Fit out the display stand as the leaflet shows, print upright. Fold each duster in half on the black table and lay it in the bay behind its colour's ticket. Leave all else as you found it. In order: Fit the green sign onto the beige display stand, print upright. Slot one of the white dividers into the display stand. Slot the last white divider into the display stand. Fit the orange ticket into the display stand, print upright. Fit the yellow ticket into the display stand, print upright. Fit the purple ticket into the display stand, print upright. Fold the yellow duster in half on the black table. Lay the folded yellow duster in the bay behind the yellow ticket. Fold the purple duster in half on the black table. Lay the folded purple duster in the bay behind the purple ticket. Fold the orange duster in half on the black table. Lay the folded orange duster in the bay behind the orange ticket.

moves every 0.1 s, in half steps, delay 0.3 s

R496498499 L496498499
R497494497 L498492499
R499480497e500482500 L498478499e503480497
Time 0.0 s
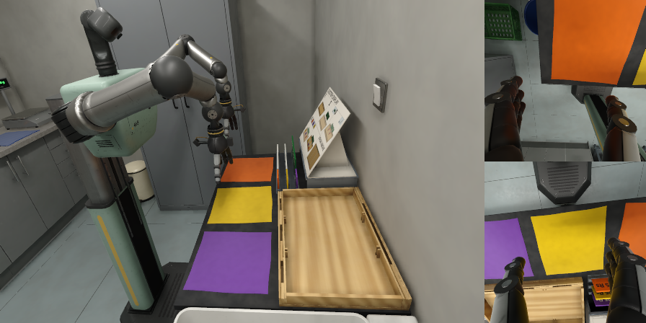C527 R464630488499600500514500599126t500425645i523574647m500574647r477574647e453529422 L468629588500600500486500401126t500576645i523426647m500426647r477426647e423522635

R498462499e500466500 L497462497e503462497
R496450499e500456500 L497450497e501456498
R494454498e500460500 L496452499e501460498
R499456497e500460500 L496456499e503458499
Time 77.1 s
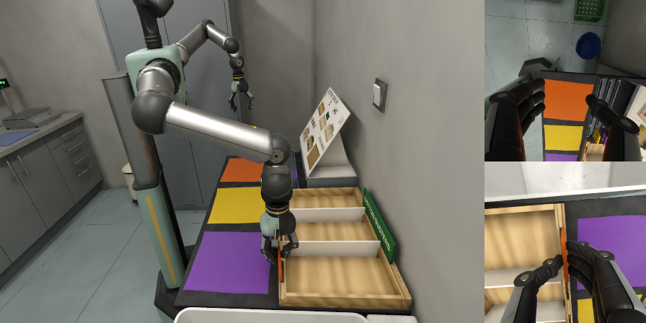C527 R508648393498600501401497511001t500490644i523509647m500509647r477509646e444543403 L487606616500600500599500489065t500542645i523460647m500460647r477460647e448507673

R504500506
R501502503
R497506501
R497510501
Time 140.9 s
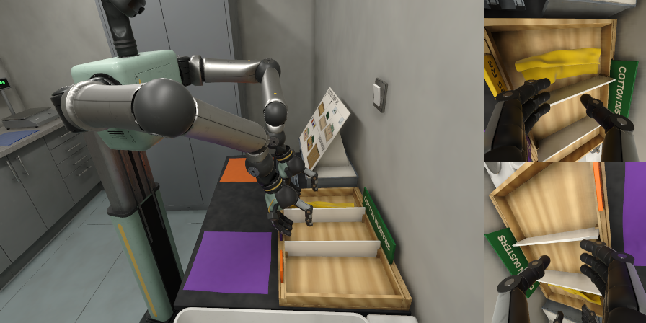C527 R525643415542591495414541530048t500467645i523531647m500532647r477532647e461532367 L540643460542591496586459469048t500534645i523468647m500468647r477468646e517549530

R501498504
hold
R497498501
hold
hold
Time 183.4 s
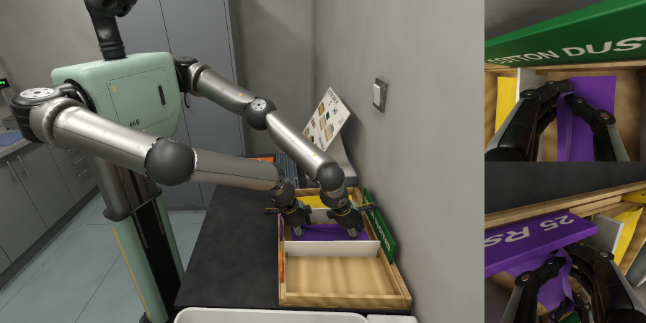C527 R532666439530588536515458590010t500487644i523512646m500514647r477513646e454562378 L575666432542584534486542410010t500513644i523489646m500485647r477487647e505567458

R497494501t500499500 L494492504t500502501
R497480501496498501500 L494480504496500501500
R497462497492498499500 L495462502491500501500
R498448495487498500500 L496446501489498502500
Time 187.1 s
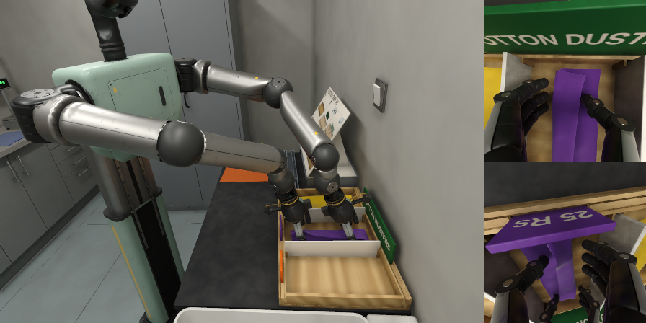C527 R531665433528595514512482598052t500464645i523534647m500534647r477534647e459557386 L570665428539592509488515402052t500536645i523466647m500466646r477466646e521558480

hold
R497498497
hold
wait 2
R499496504506500500500t500504500i500496500m500496500r500496500 L498498506504500499500t500496500i500504500m500503500r500503500
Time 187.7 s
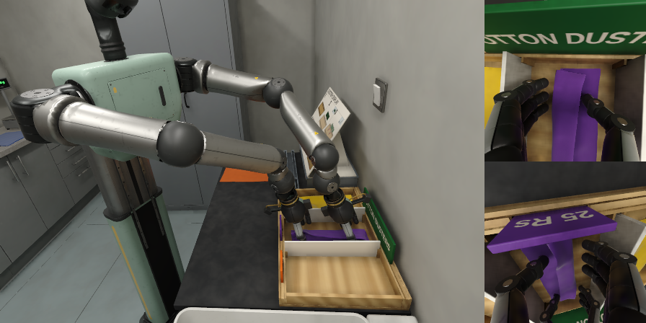C527 R531665433528595514512482598052t500464645i523534647m500534647r477534647e458557386 L570665428539592509488515402052t500536645i523466647m500466646r477466646e521558480

R499494508513500498500t500507500i500493500m500493500r500493500 L498498510511500498500t500493500i500507500m500507500r500507500
R497492509516500497500t500510500i500490500m500490500r500490500 L498498512513500498500t500490500i500510500m500510500r500510500
R495492509518500498500t500512500i500489500m500489500r500489500 L497494509513500498500t500488500i500511500m500511500r500511500
R497490508518500498500t500512500i500488500m500488500r500488500 L498492512516500497500t500487500i500512500m500512500r500512500
R498488510518500498500t500506500i500496500m500496500r500496500 L496488511516500497500t500494500i500504500m500504500r500504500
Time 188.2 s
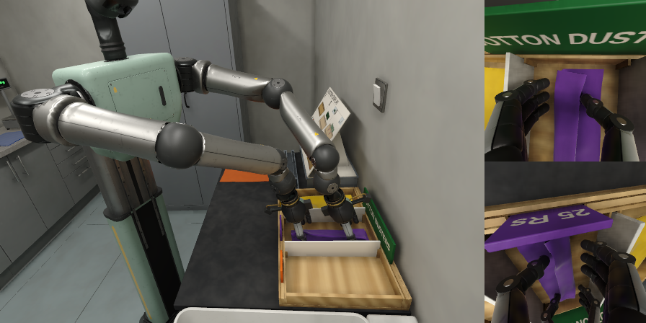C527 R532665435528594520512476596044t500468645i523530647m500530647r477530647e457558383 L570665430539591514488520403044t500532645i523470647m500470647r477470647e519559477

R499490508518500498500t500508498i500496499m500495499r500495499 L498486512518500498500t500492497i500505498m500504499r500504499
R498490506518500498500t500501500i500498500m500498500r500498500 L498486510518500498500t500498500i500502500m500501500r500501500
R498490506518500498500t500504500i500495500m500495500r500495500 L497488508516500497500t500496500i500505500m500504500r500504500
R499492504518500498500t500508498i500496499m500496499r500495499 L497488508514500497500t500498501
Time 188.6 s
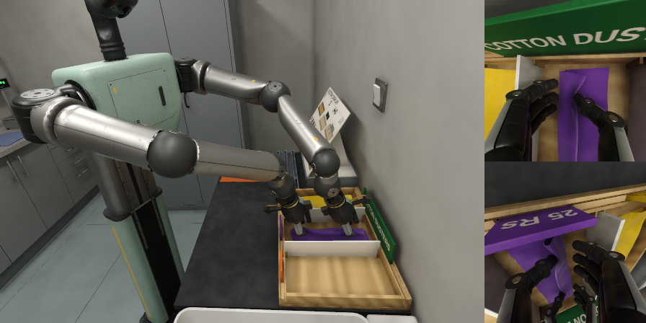C527 R532663437529590532512463592023t500479645i523520647m500519647r477520647e455560378 L570664432541588524488531406022t500520645i523480647m500480647r477480647e516560471

R498494506518500498500t500500501i500499500m500499500r500499500 L498490506513500498500t500495498i500503499m500503499r500503499
R497496503516500497500t500501500i500499500m500499500r500499500 L496492505513500498500t500485494i500507498m500507498r500508498
R496498505516500497500t500508497i500495499m500495499r500495499 L496494505513500498500t500500501i500499500m500499500r500499500
R497500503514500497500t500500501i500499500m500499500r500499500 L495496507513500498500t500496499i500502500m500502500r500502500
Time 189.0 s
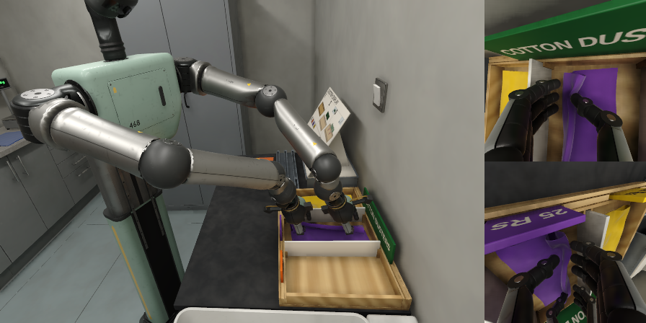C527 R532661438531585543512452587013t500485644i523515646m500515646r477515646e452563373 L571662434542584534488542410015t500517645i523485646m500484646r477484646e512562464

R498500506511500498500 L495496507509500499500t500507503i500498501m500499501r500498501
R500498506509500499500t500496502 L495494507507500498500
R499496508 L496490511
R498492510t500499500 L494488511
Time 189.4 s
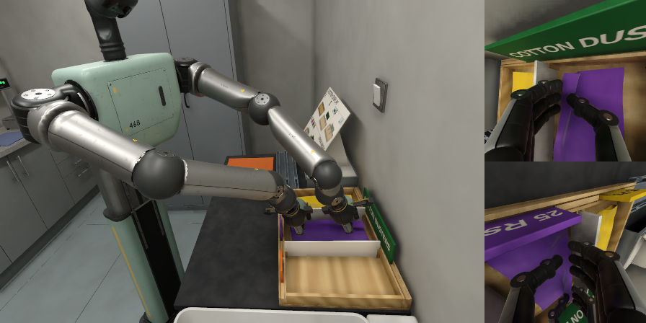C527 R532662439532579552511442581008t500487644i523513646m500513646r477513646e449566371 L571662435542581541488550414007t500511643i523487646m500486646r477486646e506565457

R498488512 L500482513
R497486509498500499500r500501500 L496484511
R497482508494500500500 L498480512498498499500
R498478506491500501500 L496478511
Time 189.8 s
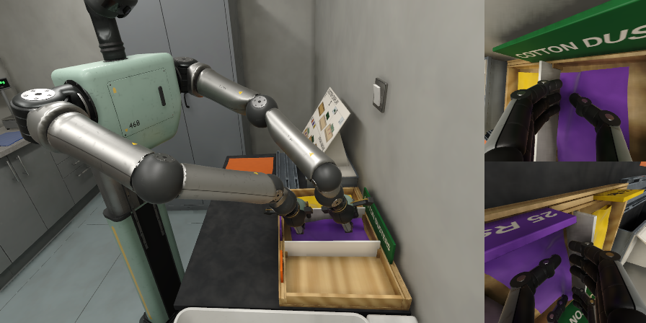C527 R532660441532577555511440579012t500484645i523514646m500514646r477514646e449566371 L571660436543579543489552415012t500516645i523486646m500486646r477486646e507564458

R499466504491500501500 L497470508497500501500
R497458501493500502500 L497462503496500501500
R496454494487500502500 L497456497489500500500
R493456489476500502500 L497456490482500502500
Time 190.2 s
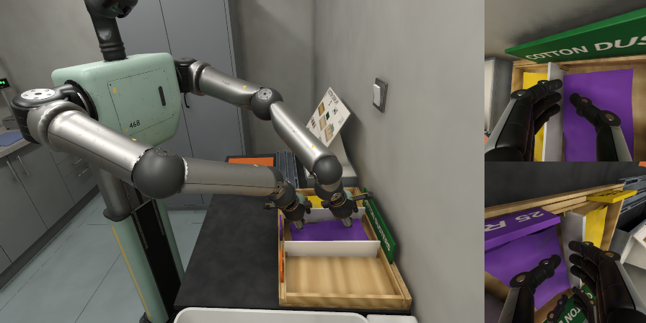C527 R532657443532580551511444582012t500484645i523514646m500514646r477514646e451562371 L571656438543580542489551415013t500516645i523486646m500486646r477486646e512559463

R494460487469500504500 L498458489475500504500
R494468487466500505500e526442539 L498464489473500503500e530460553
R493476489471500502500e524450539 L499472491478500503500
R495484492482500502500e514472526 L498482493486500503500
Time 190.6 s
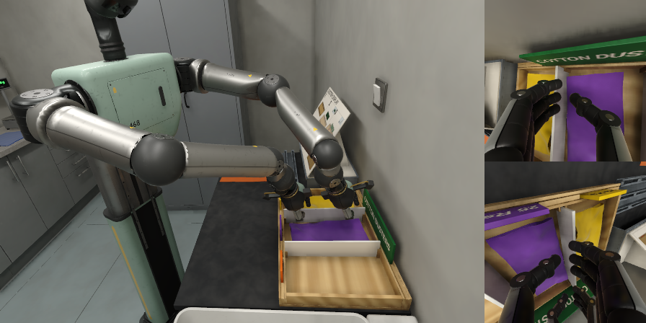C527 R532648441531586540512455588012t500484645i523514646m500514646r477515646e454552372 L571647436542584534488542410013t500516645i523486646m500486646r477486646e519550473

R496490492491500501500e509492516 L498490495493500502500
R498496495
hold
L496498499
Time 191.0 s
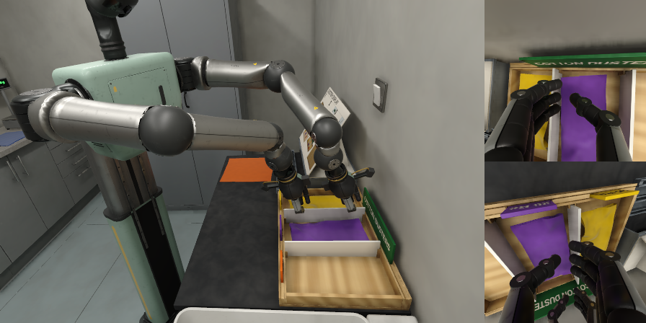C527 R531643438529593524512471595012t500484645i523514646m500514646r477515646e457545377 L572642434540589522488529405013t500516645i523486646m500486646r477486646e523545480

hold
hold
R495498502
hold
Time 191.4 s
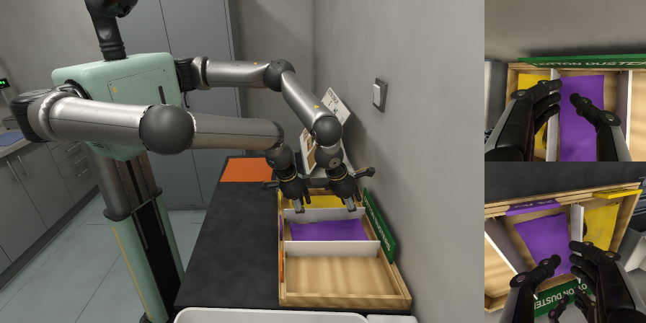C527 R531643438529593524512472595012t500484645i523514646m500514646r477515646e457545378 L571642434540589522488529405013t500516645i523486646m500486646r477486646e523545480

hold
hold
R489494494494496500500t500496500i500504500m500504500r500503500 L492494499494496500500t500504500i500496500m500496500r500496500
R481490487490492498500t500493500i500507500m500508500r500507500 L486488497488492498500t500507500i500492500m500493500r500493500
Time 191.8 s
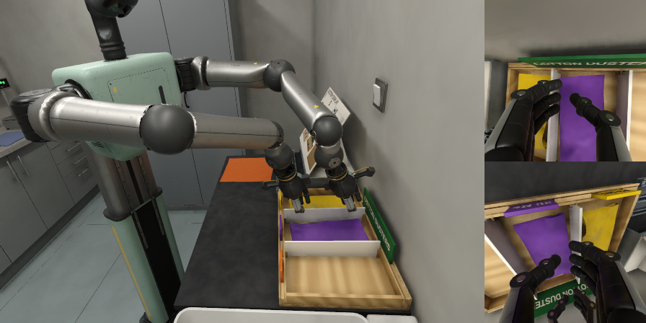C527 R531643438529593524512472595012t500484645i523514646m500514646r477515646e457545378 L571642434540589522488529405013t500516645i523486646m500486646r477486646e523545480

R472488473486486497500t500490500i500510500m500510500r500510500 L477488492484488496500t500510500i500489500m500490500r500490500e505488515
R465490455483480494500t500489500i500511500m500511500r500511500 L471492487482482496500t500511500i500488500m500489500r500489500e502486505
R460494441482474491500t500488500i500512500m500512500r500512500 L466494481481474495500t500512500i500488500m500488500r500488500e501494503
R459500432484472492500 L463498478481472495500i500492500e500504500
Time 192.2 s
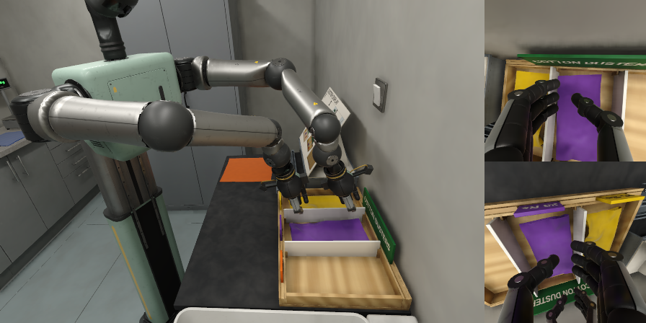C527 R528642435529594519506478597024t500479645i523520646m500520646r477520646e456542376 L569641433540590517493522403024t500522645i523480646m500480646r477480646e524543483

R462500429484472492500 L461502477479470494500e499504497
R463500431482470491500 L461504479480470497500e498500493
R463500431482470491500 L458502481480470497500e497502490
R463502431481470493500 L457500478481472495500e498508493
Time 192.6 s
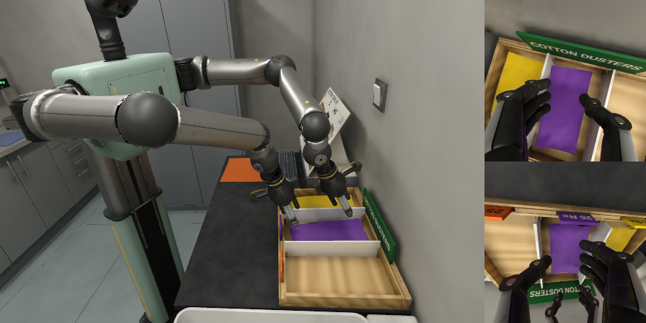C527 R520642421531594513486491599046t500468645i523532646m500532646r477532647e451535366 L562641428541591512514507401046t500532645i523469646m500469646r477468646e524542484

R467498433481470493500 L457500478479472494500e497500490
R468500431481470493500e466490460 L453502478480470497500e494494487
R470500431481470493500e461502454 L453500477479470499500e495498483
R468502429481470493500e462502458 L451502476479472499500e492508486
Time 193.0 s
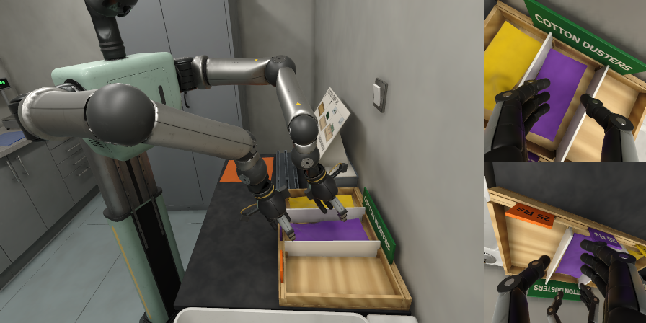C527 R513642406534594508463506593048t500467645i523532646m500532646r477532646e445530358 L553642424541591507535491407048t500533645i523468646m500468646r477468646e524542483

R472500430481472495500e460506458 L449500475479472499500e494502481
R475500434481472495500e459510460 L449500477479470499500e492496476
R475502434479470494500e456516458 L447500476479470499500e491496471
R478502437481472495500e458514463 L447500476479472499500e488492470
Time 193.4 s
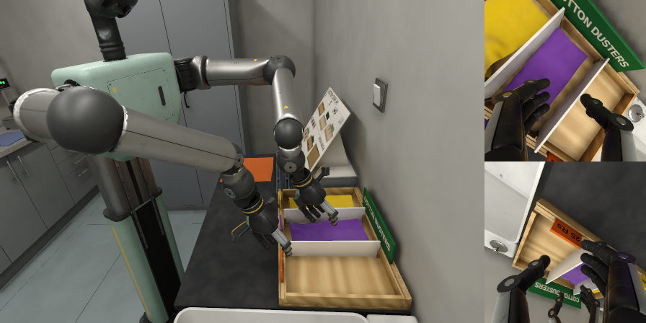C527 R507642391538593503444520581048t500467645i523532646m500532646r477532646e436529348 L543642419541591502554477419048t500533645i523468646m500468646r477468646e523542480

R479502441482474498500e460514469 L449500477481474499500e489496472
R482500449482478496500e465518472 L456500482485478501500e491504478
R490500464486484497500 L466502488489484500500e494506481
R494498476492488499500 L477500492492488499500e494500483
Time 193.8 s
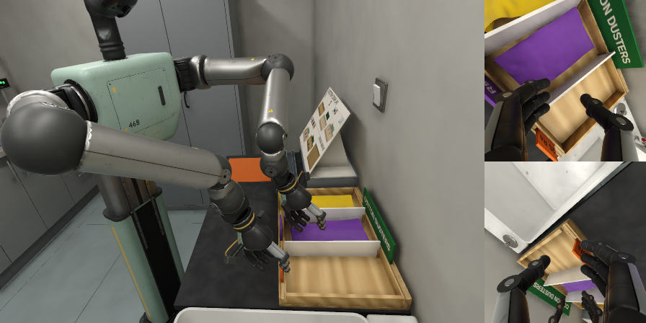C527 R502643377540591498429533563048t500467645i523532646m500532646r477532646e426532339 L532643413542591497570466437048t500533645i523468646m500468646r477468646e521540475

R497498490496494499500 L488500498496494501500e498498489
L496498501
hold
hold
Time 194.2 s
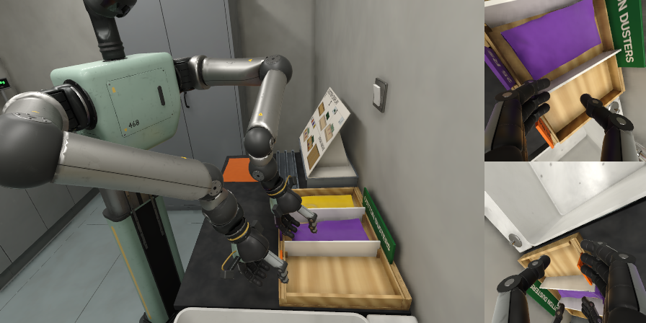C527 R501643371542591496425538554048t500467645i523532646m500532646r477532646e422533337 L527643410542591496575462446048t500533645i523468646m500468646r477468646e519540472

hold
hold
hold
R499498502 L501500503
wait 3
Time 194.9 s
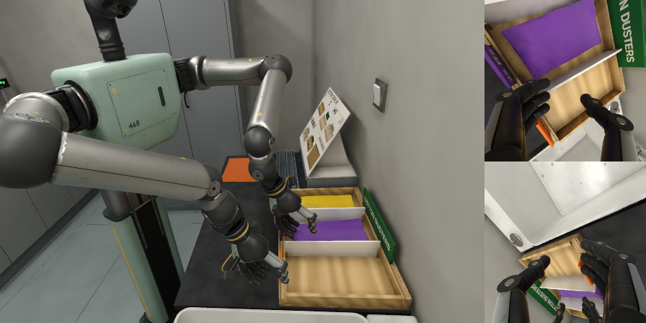C527 R501643371542590495425538554048t500467645i523532646m500532646r477532646e422533337 L527643411542591496575463446048t500533645i523468646m500468646r477468646e519540472

B499501501
B495504503
B488509507
B481514510
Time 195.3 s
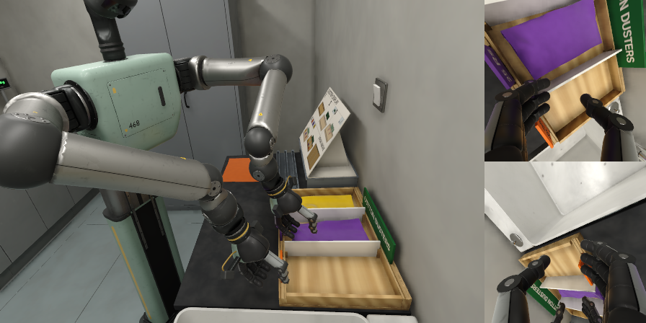C527 R501643371542590496425538554048t500467645i523532646m500532646r477532646e422533337 L527643411542591496575463446048t500533645i523468646m500468646r477468646e519540472

B476518514
R498496510 B470523517
B465526520
B459530523
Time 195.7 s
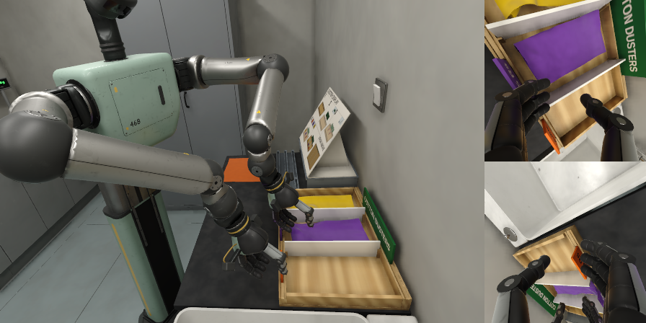C527 R501643382542590497423538552048t500467645i523532646m500532646r477532646e422533346 L526643423542591497577463448048t500533645i523468646m500468646r477468646e516540485

B456532525
B452536528
B449538530
B445540532
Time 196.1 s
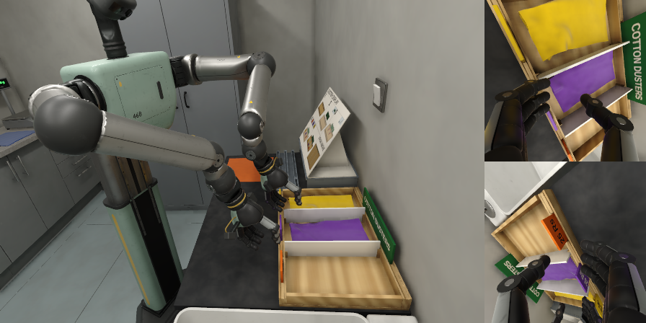C527 R499644410543591500420538546048t500467645i523532646m500532646r477532646e423533368 L521643452542591500580463454048t500533645i523468646m500468646r477468646e507540513

B444540532
B442542533
B442542533
B443541532
